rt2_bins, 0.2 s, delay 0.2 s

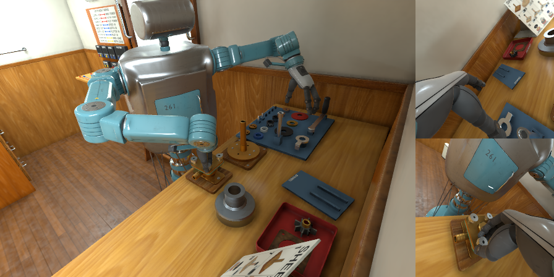R 437 -27 936, 0 -1 -100, -86 51 0, 18, tips 15 29 125, 24 60 125, 5 62 125. L 445 356 1051, 0 0 -100, -100 0 0, 96, tips 15 12 123, 24 -106 124, 6 -106 125. Base. Camera 959 -231 1397, -78 33 -54, 44 89 -9

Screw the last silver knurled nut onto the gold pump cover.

0 129 127 132 128 126 201 186 129 125 127 128 131 128 128 130 128 128 128 128 128 128 128 0 128 128 128 128 128 128 128 128 128 128 128 128
